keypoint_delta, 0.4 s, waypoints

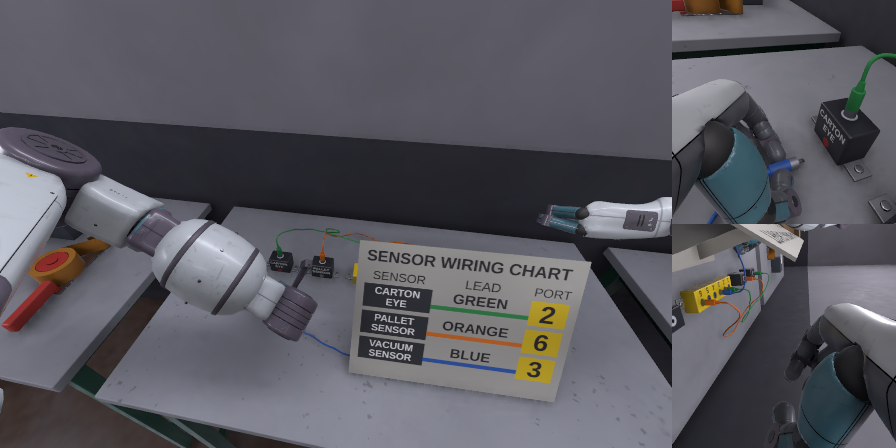R 483 392 465, -16 55 82, -98 -17 -8, 15, tips 24 34 133, 26 83 136, 8 54 93. L -160 648 454, 16 82 56, 97 -1 -26, 1, tips 26 -42 132, 27 -73 134, 9 -54 90. Base. Head 16 41. Camera 645, 0 66 75, 100 0 0

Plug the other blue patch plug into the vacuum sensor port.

R500500500504500501495499500t500500500i500500500m500500500 L499493500495499500504499498t499496499i500503499m500500494 B500500500
